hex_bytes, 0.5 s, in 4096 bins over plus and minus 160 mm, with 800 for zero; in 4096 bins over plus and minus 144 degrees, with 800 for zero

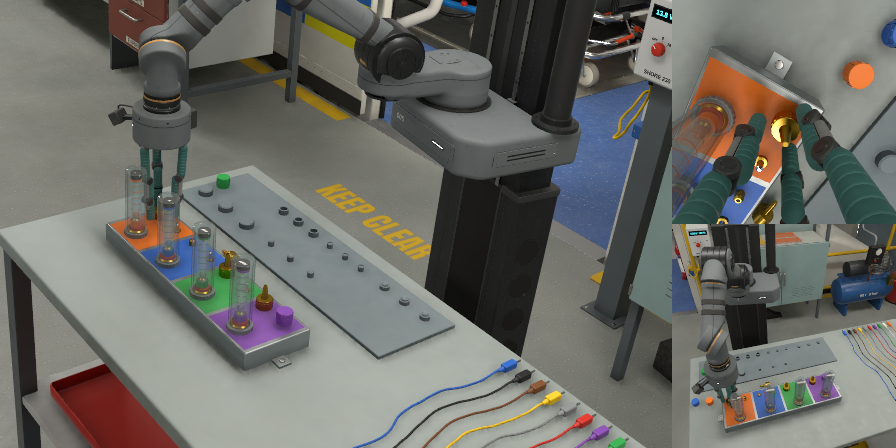R -231 933 1641, 0 100 0, -36 0 93, 36. Base. Camera 990, 5 50 87, 100 -9 0

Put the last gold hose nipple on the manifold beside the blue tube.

7DA7D66238007F96F9B8E800800800
